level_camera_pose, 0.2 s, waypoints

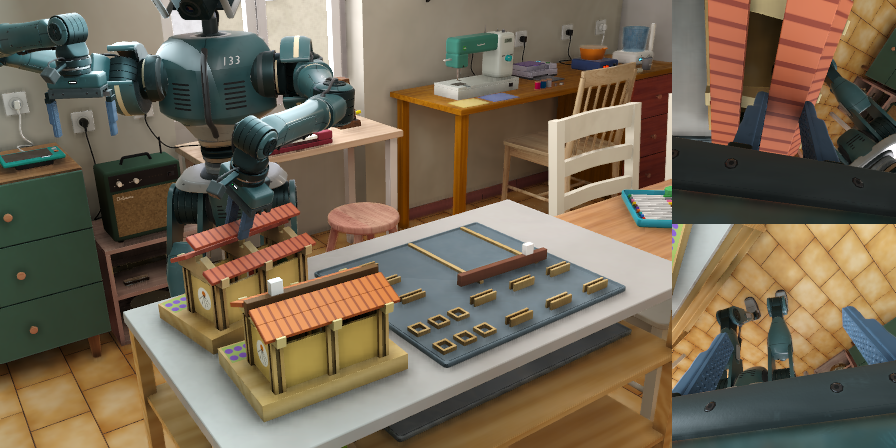R -548 362 1464, 0 100 0, -100 0 2, 110. L -208 508 1248, -27 91 30, -61 -40 68, 32. Base. Camera 718, -1 38 93, 100 4 0
R363591616500600500400500502110 L448627562473591530439460568032 B500500500

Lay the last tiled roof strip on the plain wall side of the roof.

L448630562473591530439460568000
